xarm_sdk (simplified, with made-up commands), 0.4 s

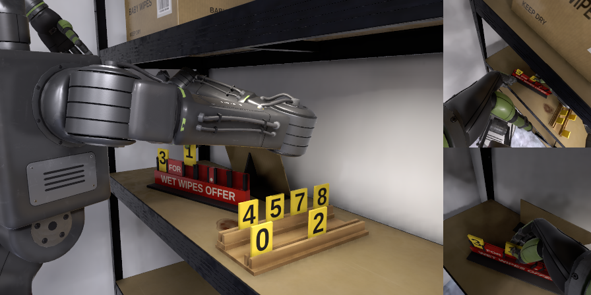R 488 23 147, 7 44 -89, 100 -9 3, 0, tips 15 37 124, 24 52 125, 5 52 125, -10 42 56, -22 42 51. L 271 156 384, 15 -76 -63, -75 -50 43, 96, tips 15 12 123, 21 -106 124, 4 -106 125, -13 -107 122, -28 -104 102. Base. Camera -258 -628 318, 79 58 -18, 59 -81 -1
right.set_servo_cartesian([488.3, 23.0, 147.2, 178.1, -26.5, 85.5])
right.set_gripper_position(0)
right.move_thumb(15.2, 37.1, 123.9)
right.move_index(24.2, 51.7, 125.0)
right.move_middle(5.4, 51.9, 125.3)
right.move_ring(-9.9, 42.2, 56.0)
right.move_little(-21.7, 41.7, 50.6)
left.set_servo_cartesian([270.6, 156.0, 384.4, 145.4, -40.5, -32.0])
left.set_gripper_position(850)
left.move_thumb(15.1, 12.0, 123.1)
left.move_index(21.1, -105.6, 124.2)
left.move_middle(4.0, -106.2, 125.3)
left.move_ring(-12.6, -106.9, 121.5)
left.move_little(-28.1, -104.4, 102.2)
base.move(0.0, 0.0, 0.0)

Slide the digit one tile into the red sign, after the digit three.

right.set_servo_cartesian([487.5, 23.1, 136.5, 178.6, -26.5, 85.3])
right.move_thumb(17.4, 55.6, 117.0)
right.move_index(21.4, 42.4, 121.1)
right.move_middle(5.1, 42.3, 120.4)
right.move_ring(-10.0, 42.8, 55.9)
right.move_little(-21.3, 41.7, 50.5)
left.set_servo_cartesian([270.4, 156.1, 384.4, 145.5, -40.6, -32.1])
base.move(0.0, -0.1, 0.0)
